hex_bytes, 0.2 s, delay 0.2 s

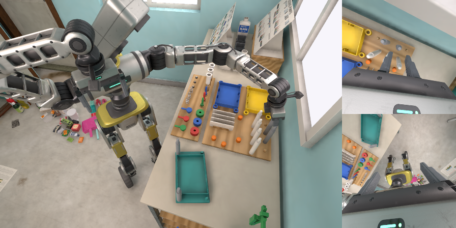R -216 430 402, 0 100 0, -85 0 -52, 110. L 447 720 518, 29 96 -4, -14 0 -99, 34. Base. Camera 929, -3 78 62, 100 4 0

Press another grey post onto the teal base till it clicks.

800800800800800800000800801811800800800AFE800800800
